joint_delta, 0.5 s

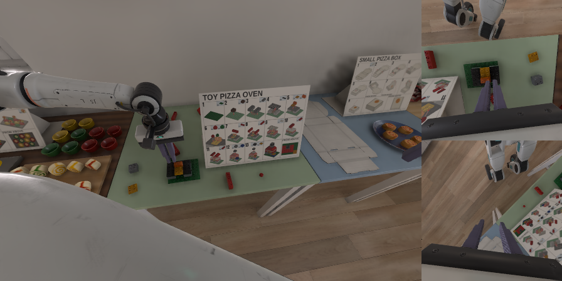R joints 130 60 -106 106 -66 103 -106, 400 -301 318, 0 0 -100, 46 89 0, 44. L joints 97 64 -108 125 -95 79 -87, 363 266 85, 1 1 -100, -53 85 0, 8. Torso joints 310. Base. Head 20 50. Camera 142 26 534, 60 22 -77, 34 -94 0

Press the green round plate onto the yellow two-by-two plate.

R500500500500500500500500 L481440506524489493564492 B500500500
